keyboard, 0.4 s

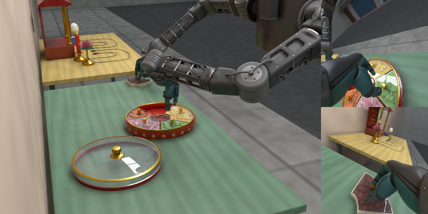R -144 601 1899, -31 94 -11, -46 -5 89, 7, tips 15 30 125, 16 61 125, 6 43 74, -10 40 66. L 28 532 1294, 0 100 -2, -46 -2 -89, 24, tips 15 -19 124, 15 -74 125, 6 -43 73, -10 -41 66. Base. Camera 648, -1 38 92, 100 3 0

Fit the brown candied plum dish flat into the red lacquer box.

R> x7 thumb 1 14 -4 index 2 -10 -4 middle 0 0 -3 ring 0 0 -3 L> r3
